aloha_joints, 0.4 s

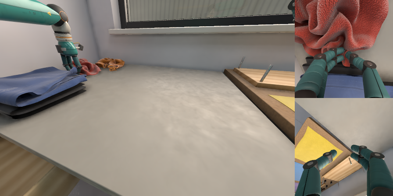R joints 133 80 -94 128 99 -80 31, 432 -193 1014, 24 -4 -97, 70 70 14, 35, tips 0 -26 145, 12 26 147, -12 25 147. L joints 75 64 -42 48 -109 89 -100, 593 520 820, 0 7 -100, -13 -99 -7, 1, tips 0 11 146, 12 -7 146, -12 -7 147. Torso joints 423. Base. Head 14 32. Camera 189 22 978, 83 21 -52, 25 -97 0
[1.318, 1.113, -0.735, 0.830, -1.900, 1.562, -1.746, 0.01, 0.000, 0.011, 0.146, 0.012, -0.007, 0.146, -0.012, -0.007, 0.147, 2.328, 1.388, -1.633, 2.234, 1.736, -1.391, 0.534, 0.28, 0.000, -0.026, 0.145, 0.012, 0.026, 0.147, -0.012, 0.025, 0.147, 0.423, 0.000, 0.000, 0.000, 0.250, 0.550]

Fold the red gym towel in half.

[1.346, 1.122, -0.737, 0.836, -1.898, 1.593, -1.741, 0.00, 0.000, -0.022, 0.125, 0.012, 0.018, 0.133, -0.012, 0.019, 0.132, 2.328, 1.388, -1.633, 2.234, 1.736, -1.391, 0.534, 0.27, 0.000, -0.026, 0.145, 0.012, 0.025, 0.147, -0.012, 0.025, 0.147, 0.423, 0.000, 0.000, 0.000, 0.252, 0.549]
